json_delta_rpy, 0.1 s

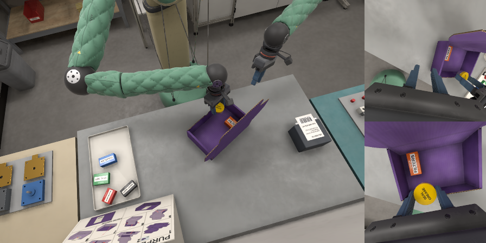R 706 -198 978, 17 4 -99, 21 -98 0, 50. L 703 11 1010, 20 -34 -92, 15 -92 37, 30. Base. Camera 1020 -512 1802, -39 16 -91, 53 84 -8

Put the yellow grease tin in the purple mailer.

{"right": {"position": {"x": 3.0, "y": 7.1, "z": 0.1}, "grip": 0.37}, "left": {"position": {"x": -0.1, "y": 0.4, "z": 0.1}}}
